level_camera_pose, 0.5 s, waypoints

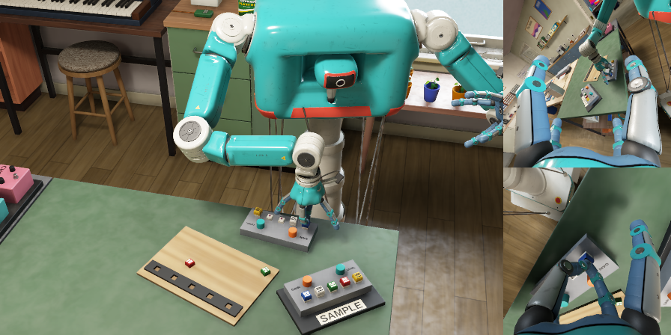R 114 1069 1141, 0 100 -2, -39 -1 -92, 0, tips 0 -2 121, 78 0 121, 0 4 122, -78 0 120. L 485 803 1181, -96 21 -16, -17 -3 98, 126, tips 0 73 123, 73 0 123, 0 -73 123, -73 0 123. Base. Camera 1125, -1 62 79, 100 2 0
R529767535500600498461499408000t500500500i500500500m500500500r500500500 L621701545404521484483497598126t500500500i500500500m500500500r500500500 B500500500

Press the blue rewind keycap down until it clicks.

R528763535501600501462501407028t500482502i517500489m500517502r484500490
